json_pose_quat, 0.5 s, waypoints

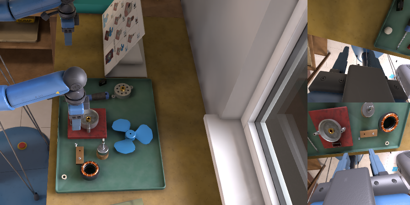R 341 -217 174, -1 0 -100, 0 -100 0, 50. L 341 213 175, 0 0 -100, 0 -100 0, 50. Base. Camera 292 -1114 1399, 22 60 -77, 97 -19 13
{"right": {"position": [0.341, -0.217, 0.174], "rotation": [0.000, -1.000, 0.001, 0.003], "gripper": 0.050}, "left": {"position": [0.341, 0.213, 0.175], "rotation": [0.002, -1.000, 0.000, 0.002], "gripper": 0.050}, "base": [0.000, 0.000, 0.000]}

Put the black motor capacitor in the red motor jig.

{"right": {"position": [0.339, -0.216, 0.174], "rotation": [0.000, -1.000, 0.000, 0.000]}, "left": {"position": [0.340, 0.214, 0.175], "rotation": [0.001, -1.000, 0.000, 0.001]}, "base": [0.027, -0.086, -0.086]}
